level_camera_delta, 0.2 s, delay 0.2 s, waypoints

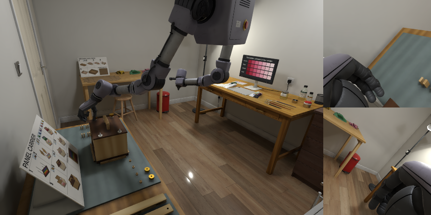R 156 438 1478, 5 95 32, 7 -32 95, 12, tips 15 34 124, 22 60 125, 5 61 126, -11 40 66, -27 38 60. L -419 483 941, 1 100 -1, 99 -1 16, 34, tips 11 -21 124, 22 -69 125, 5 -69 125, -11 -40 66, -27 -38 59. Base. Camera 669, 1 39 92, 100 -2 0

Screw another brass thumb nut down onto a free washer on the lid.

R500500501500500500501t500500500i500500500m500499500r500500499l500500500 L490500520500500500492t506493500i500500500m500500500r500500500l500500500 B500500500
